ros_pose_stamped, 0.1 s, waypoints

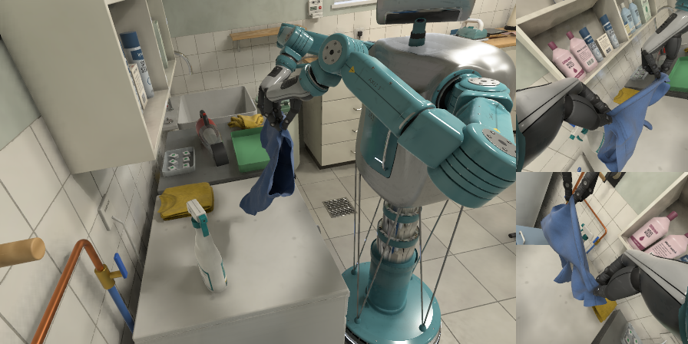R 431 -77 1197, 13 7 -99, 87 47 14, 0, tips 13 41 125, 22 50 126, 6 53 125. L 445 125 1252, 8 -28 -96, -87 44 -20, 0, tips 15 -39 125, 22 -49 125, 7 -49 126. Base. Camera 578 795 1555, -8 -84 -53, -98 16 -10
right_pose: {position: {x: 0.4309, y: -0.0767, z: 1.1967}, orientation: {x: 0.510, y: 0.857, z: 0.062, w: 0.038}}
right_gripper: {position: 0.0000}
right_thumb: {thumb_x: 0.0130, thumb_y: 0.0408, thumb_z: 0.1247}
right_index: {index_x: 0.0220, index_y: 0.0500, index_z: 0.1256}
right_middle: {middle_x: 0.0058, middle_y: 0.0529, middle_z: 0.1250}
left_pose: {position: {x: 0.4446, y: 0.1251, z: 1.2523}, orientation: {x: 0.507, y: -0.849, z: 0.143, w: 0.038}}
left_gripper: {position: 0.0000}
left_thumb: {thumb_x: 0.0152, thumb_y: -0.0387, thumb_z: 0.1249}
left_index: {index_x: 0.0225, index_y: -0.0495, index_z: 0.1255}
left_middle: {middle_x: 0.0068, middle_y: -0.0492, middle_z: 0.1257}
base: {forward: 0.0000, left: 0.0000, turn_left: 0.000}

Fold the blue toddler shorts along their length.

right_pose: {position: {x: 0.4813, y: -0.0766, z: 1.1490}, orientation: {x: 0.511, y: 0.857, z: 0.058, w: 0.035}}
right_thumb: {thumb_x: 0.0193, thumb_y: 0.0753, thumb_z: 0.1074}
right_index: {index_x: 0.0181, index_y: 0.0264, index_z: 0.1130}
right_middle: {middle_x: 0.0052, middle_y: 0.0423, middle_z: 0.1195}
left_pose: {position: {x: 0.4943, y: 0.1259, z: 1.2055}, orientation: {x: 0.507, y: -0.849, z: 0.140, w: 0.045}}
left_thumb: {thumb_x: 0.0197, thumb_y: -0.0727, thumb_z: 0.1083}
left_index: {index_x: 0.0184, index_y: -0.0274, index_z: 0.1142}
left_middle: {middle_x: 0.0050, middle_y: -0.0382, middle_z: 0.1195}
base: {forward: -0.0001, left: -0.0002, turn_left: 0.000}
